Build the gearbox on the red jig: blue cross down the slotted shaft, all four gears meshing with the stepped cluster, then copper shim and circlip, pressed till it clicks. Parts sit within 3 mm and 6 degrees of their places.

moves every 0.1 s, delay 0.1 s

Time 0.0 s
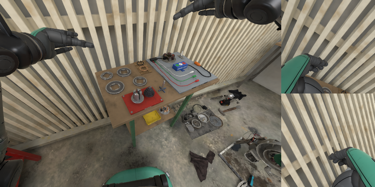C548 R533516356435544562558476578096t515488623i521606624m504606625r487607622l472604602e616544274 L449535338565533569573498432096t515512623i521394624m504394625r487393622l472396602e405588247

hold
Rm500498500
Ri498500500m500481499r500489501l500498501
Ri496500500m500456485r500458494l502476507
Ri495500500m502444462r502436467l506446496
Rm502458456r503448447l507438468
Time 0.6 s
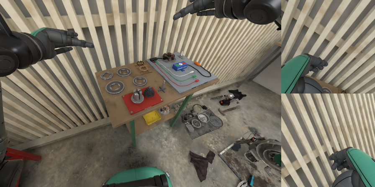C548 R533516356435544562558476578087t515488623i518605624m504574618r487579621l473590608e616544274 L449535338565533569573498432096t515512623i521394624m504394625r487393622l472396602e405588247

Ri498500500m502481468r502475456l504461454
Rl502488462
Rm500498493
Ri499499500m500500495r500501495l501500494
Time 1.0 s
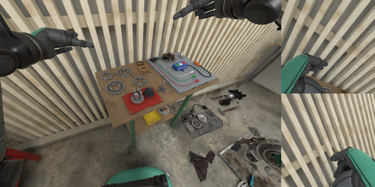C548 R533516356435544562558476578072t515488623i516605624m506544579r490539571l478539563e616544274 L449535338565533569573498432096t515512623i521394624m504394625r487393622l472396602e405588247

R500499500t500506501i499494501 L497500501500499500500
Rt500511501i500489501l500500499 L492500502500498500500
R500498500t500512501i500486501 L482500503500496500500
Rt500513500i500487500 L472499503500493500500
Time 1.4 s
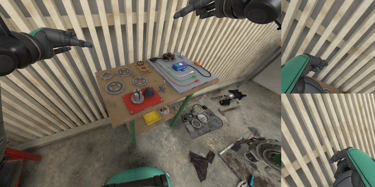C548 R533516356435544562558476578059t515496624i515596625m506544574r490540567l479539560e616544274 L446535339563533570575498433096t515512623i521394624m504394625r487393622l472396602e405588247

R500497499t500513500i500487500 L462499501500491500500
R500496499t500513500i500488500 L455500498500489500500
R500495500t500513500i500487500 L455500493500489500500
R500496500t500512500i500488500 L461500490500490500500e490500483
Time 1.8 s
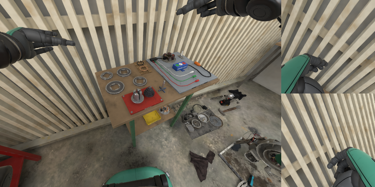C548 R533514356435544562558476578036t515511624i515580625m506544574r490540567l479539560e616544274 L429535339553533578583498444096t515512623i521394624m504394625r487393622l472396602e402589243

R500497500t500510500i500495500 L471499490500492500500
Rt500503500 L482499492500495501500
R500499500t500509498i501487497m500500499r500500498l500500499 L491500495
Rt499500500i500497500m501500500r500500499l501500500 L497500498500499500500
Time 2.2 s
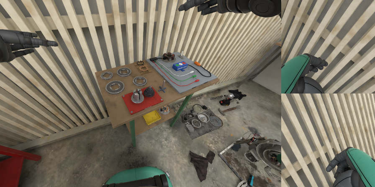C548 R533513356435544562558476578022t515521624i515573625m506544574r490540567l479539560e615544275 L418534335545533583588498453096t515512623i521394624m504394625r487393622l472396602e399589237

Rt501507499i501493499m501500500
Rt502522494i503482494m500500498r500500498l500500498
Rt500499501i499503501m499500501r500500501l500500501
Rr500500501l500500501 B501496505
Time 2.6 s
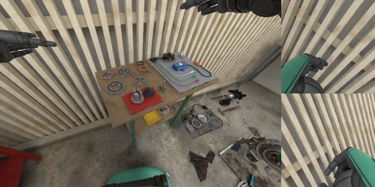C548 R533513356435544562558476578000t516535621i517557622m507544573r490540565l479539558e615544275 L417535335545533583588498453096t515512623i521394624m504394625r487393622l472396602e399589236

B502486518
B505473535
R505501501 B508462550
B510453561
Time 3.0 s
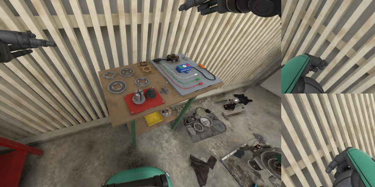C548 R533513356435544562558475578018t515523625i515569626m506544575r490540566l479539560e616544273 L417535335545532583588498453096t515512623i521394624m504394625r487393622l472396602e399589238

B511449567
B511449567
B510454562
B508462552
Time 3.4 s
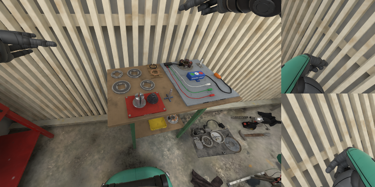C548 R533513356435544562558476578019t515523625i515570626m506544575r490540566l479539560e614544271 L417534335545533583588498453096t515512623i521394624m504394625r487393622l472396602e397589238

B506473537
B503485519
hold
hold
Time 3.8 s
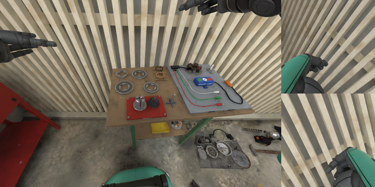C548 R533513356435544562558476578019t515523625i515570626m506544575r490540566l479539560e614544274 L417534335545533583588498453096t515512623i521394624m504394625r487393622l472396602e398589236

hold
hold
hold
hold
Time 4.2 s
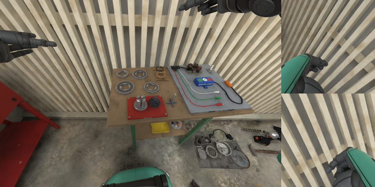C548 R533513356435544562558476578019t515523625i515570626m506544575r490540566l479539560e616544275 L417535335545533583588498453096t515512623i521394624m504394625r487393622l472396602e400589236

R498500499500499500500
R494501498499498501500
R491504496498496502500
R487506495496493504500e502498498
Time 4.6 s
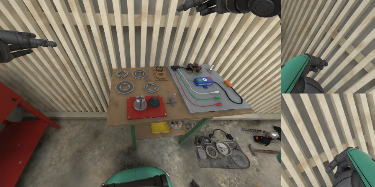C548 R532514355433544560556477579019t515523625i515570626m506544575r490540566l479539560e615544275 L417535335545533583588498453096t515512623i521394624m504394625r487393622l472396602e400589236

R484507493495490505500e502497497
R480508490494489506500e502498497
R475510487492487508500e503499497
R472510483491485510500e502498497
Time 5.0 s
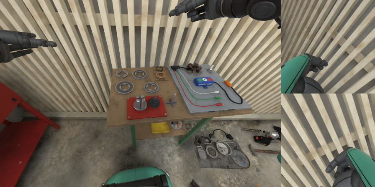C548 R524517351422543546546488588019t515523625i515570626m506544575r490540566l479539560e616544274 L417535335545533583588498453096t515512623i521394624m504394625r487393622l472396602e399589236

R471509480490484513500e502497496
R471506477488483515500e503497495
R471503474486482517500e503498496
R472499471485482519500e504499495
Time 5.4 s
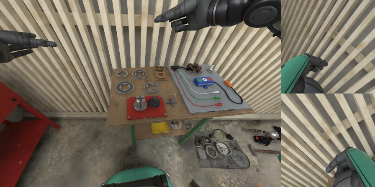C548 R511520341407531519523510597019t515523625i515570626m506544575r490540566l479539560e617543273 L417535335545533583588498453096t515512623i521394624m504394625r487393622l472396602e399589236

R474495470483483522500e503498495
R478489471481484525500e503496494
R483484474479486527500e503495494
R489478478477488529500e505497493
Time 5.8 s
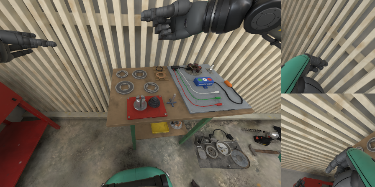C548 R500516327400500491492539592019t515523625i515570626m506544575r490540566l479539560e618542271 L417535335545533583588498453096t515512623i521394624m504394625r487393622l472396602e399589236

R494475484475490532500e503498494
R501473492473493533500e503498494
R508473501471496533500e504497493
R514476510469498533500e503497494
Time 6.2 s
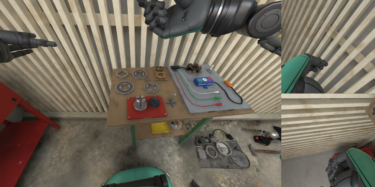C548 R499503321413452489458560569019t515523625i515570626m506544575r490540566l479539560e620540268 L417535335545533583588498453096t515512623i521394624m504394625r487393622l472396602e399589236

R520481518467501533500e503497493
R525489525464503532500
R528498529462505531500
R529506531461506530500e504497492
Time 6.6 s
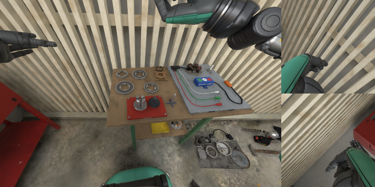C548 R510496332445421526430561537019t515523625i515570626m506544575r490540566l479539560e621539265 L417535335545533583588498453096t515512623i521394624m504394625r487393622l472396602e399589236

R530516531460506529500
R529526530459506527500
R528532526460508526500
R527539520460509525500
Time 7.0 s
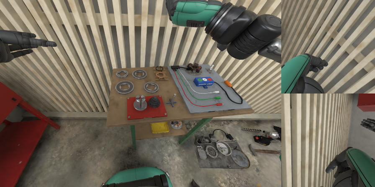C548 R523504347479437575411544512019t515523625i515570626m506544575r490540566l479539560e623537261 L417535335545533583588498453096t515512623i521394624m504394625r487393622l472396602e399589236

R524545514460509524500
R521548508461509523500
R518550502462510521500
R516550496464510519500
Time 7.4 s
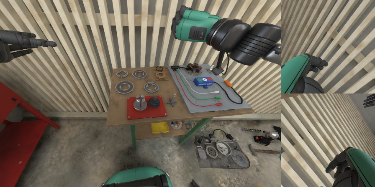C548 R534526354505488599402517507019t515523625i515570626m506544575r490540566l479539560e624536258 L417535335545533583588498453096t515512623i521394624m504394625r487393622l472396602e399589236

R514548490465510517500
R511546484466510515500
R508543480468510513500
R506539478471509512500
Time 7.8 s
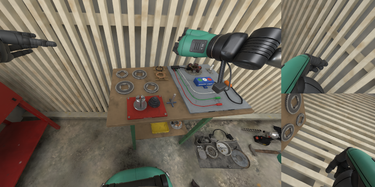C548 R540548348516541590402500517019t515523625i515570626m506544575r490540566l479539560e625534255 L417535335545533583588498453096t515512623i521394624m504394625r487393622l472396602e399589236

R505534477473508510500
R503529476475508508500
R502524476477507507500
R501520477480506506500
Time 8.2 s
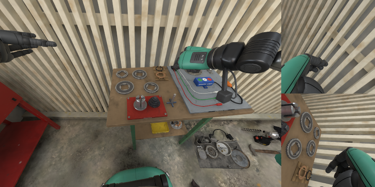C548 R542564338518574565405497530019t515523625i515570626m506544575r490540566l479539560e626533252 L417535335545533583588498453096t515512623i521394624m504394625r487393622l472396602e399589236

R501516480483505505500
R500512483486505504500
R500509486490504503500
R500506490493502502500
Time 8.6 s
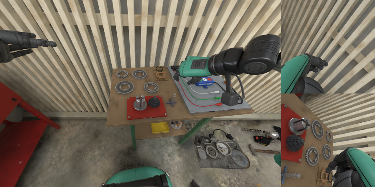C548 R543571328517588544407499538019t515523625i515570626m506544575r490540566l479539560e626532251 L417535335545533583588498453096t515512623i521394624m504394625r487393622l472396602e399589236

R500504494495501501500
hold
hold
R500499500
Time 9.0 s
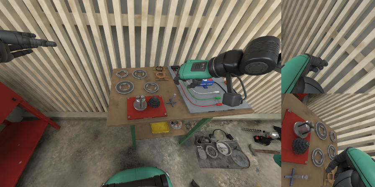C548 R543573326517591539408500539019t515523625i515570626m506544575r490540566l479539560e626532251 L417535335545533583588498453096t515512623i521394624m504394625r487393622l472396602e399589236

hold
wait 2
R500502500 L500502500e504504502
R500509501e500505500 L500509501e515518509
R500518501499500500500e500511501 L500518502499500500500e524532516
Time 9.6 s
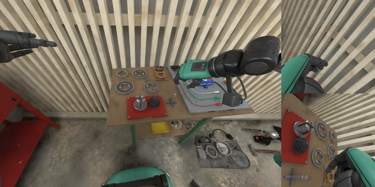C548 R543573326517591539408500539019t515523625i515570626m506544575r490540566l479539560e626532251 L417535335545533583588498453096t515512623i521394624m504394625r487393622l472396602e400589236

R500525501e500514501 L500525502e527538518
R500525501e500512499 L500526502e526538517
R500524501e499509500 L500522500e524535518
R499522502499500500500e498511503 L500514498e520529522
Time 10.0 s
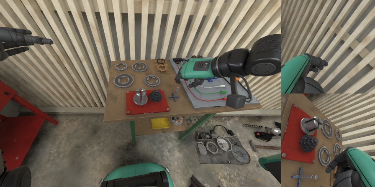C551 R544573321517591538408501539019t515523625i515570626m506544575r490540566l479539560e627526246 L418535331545534583588498453096t515512623i521394624m504394625r487393622l472396602e411593238

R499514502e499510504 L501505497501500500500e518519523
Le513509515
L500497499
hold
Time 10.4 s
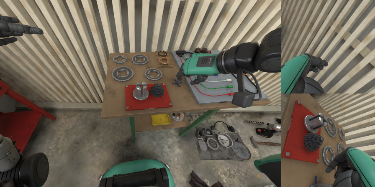C552 R544571319517591537408501540019t515523625i515570626m506544575r490540566l479539560e627523243 L419530327545533583588498453096t515512623i521394624m504394625r487393622l472396602e419595243

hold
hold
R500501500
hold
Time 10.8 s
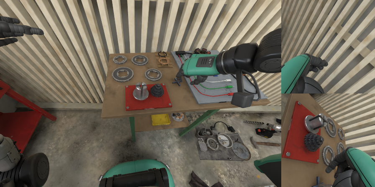C552 R544571319517591537408501540019t515523625i515570626m506544575r490540566l479539560e627523244 L419531327545533583588498453096t515512623i521394624m504394625r487393622l472396602e419595244

hold
R500499505500504500500
R499498511500509500500
R499497517500513500500
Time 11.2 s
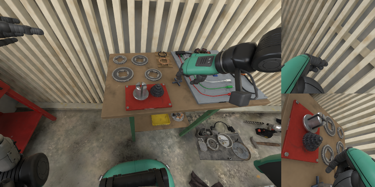C552 R544571321518591536410501543019t515523625i515570626m506544575r490540566l479539560e627524245 L419531327545533583588498453096t515512623i521394624m504394625r487393622l472396602e419595244

R498495520500516500500
R498495522501518499500
R498495523501519499500
R498495522501519499500
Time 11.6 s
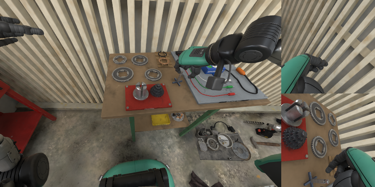C552 R544569329527591531423501563019t515523625i515570626m506544575r490540566l479539560e623541258 L419531327545533583588498453096t515512623i521394624m504394625r487393622l472396602e419595244

R498494521501518499500
R498495518501515499500
R498497513501512499500
R499498507
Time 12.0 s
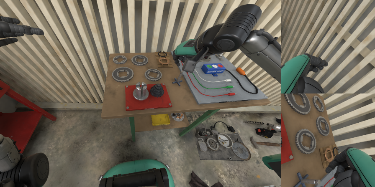C552 R543567337534591524440501580019t515523625i515570626m506544575r490540566l479539560e614553271 L419531327545533583588498453096t515512623i521394624m504394625r487393622l472396602e419595244

R500499502500502500500
hold
hold
R502503501501500500500
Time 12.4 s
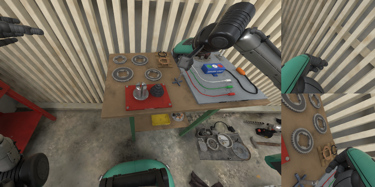C552 R543567338535591523444501583019t515523625i515570626m506544575r490540566l479539560e611554274 L419531327545533583588498453096t515512623i521394624m504394625r487393622l472396602e419595244

R504507503501501500500
R508512505501502500500
R510516506500503500500
R509518505500502500500
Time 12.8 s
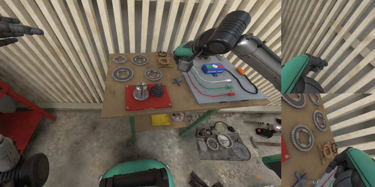C552 R545571340535591523445500584019t515523625i515570626m506544575r490540566l479539560e613554272 L419531327545533583588498453096t515512623i521394624m504394625r487393622l472396602e419595244

R505517504501501500500
R502516502
R501515500
R500512500
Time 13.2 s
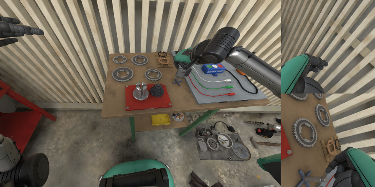C552 R547578341535591523447499585019t515523625i515570626m506544575r490540566l479539560e614555269 L419531327545533583588498453096t515512623i521394624m504394625r487393622l472396602e419595244

R500509500
R500505500
hold
hold
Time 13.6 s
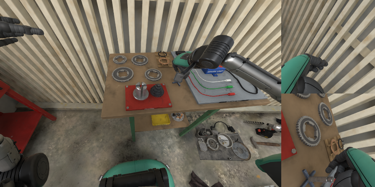C552 R547581341535591523447499585019t515523625i515570626m506544575r490540566l479539560e615556268 L419531327545533583588498453096t515512623i521394624m504394625r487393622l472396602e419595244

hold
hold
hold
R500499499
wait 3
Rt500507500i500494500
hold
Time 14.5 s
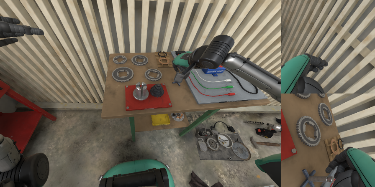C552 R547581341535591523447499585018t515523625i515570626m506544575r490540566l479539560e615556268 L419531327545533583588498453096t515512623i521394624m504394625r487393622l472396602e419595244

Rt500507500i500494500
Rt500506500i500493500
Rt500506500i501494500
Rt500506500i501493500
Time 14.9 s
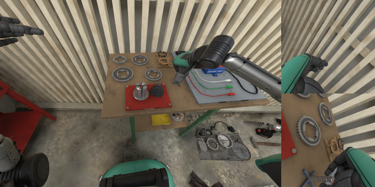C552 R547581341535591523447499585006t515532625i515562626m506543575r490540566l479539560e615556268 L419531327545533583588498453096t515512623i521394624m504394625r487393622l472396602e419595244

Rt500506500i501493500
Rt500502499i500497499
Rt501507497i501493497m500500498r500500498l500500499
Rt501509496i501492496m500500497r500500497l501500497
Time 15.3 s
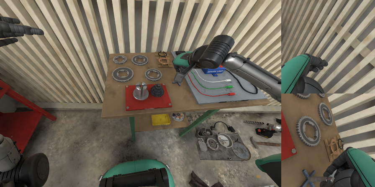C552 R547581341535591523447499585002t515534625i516558626m506543575r490540566l479539560e615556268 L419531327545533583588498453096t515512623i521394624m504394625r487393622l472396602e419595244

Rt501510497i501492497
Rm500500497r500500497l501500497
Rm500500497r500500497l501500497
Rm500500497
Rm500500497r500500497l500500498
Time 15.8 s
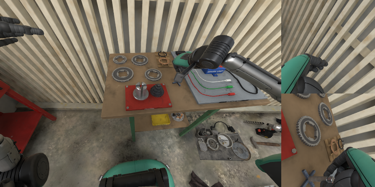C552 R547581341535591523447499585000t515535624i516557625m506544571r490540562l479539556e615556268 L419531327545533583588498453096t515512623i521394624m504394625r487393622l472396602e419595244

R500496500
R499491500m500500497r500501498l500501498
R499488500
R499487499m500500497r500501498
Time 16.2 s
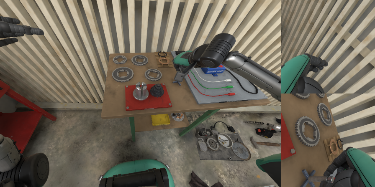C552 R547580341536591523447499585001t515535624i516557626m506544568r490540560l479539554e615556268 L419531327545533583588498453096t515512623i521394624m504394625r487393622l472396602e419595244

R500489499
Rr500501499l500501499
R500498500
hold
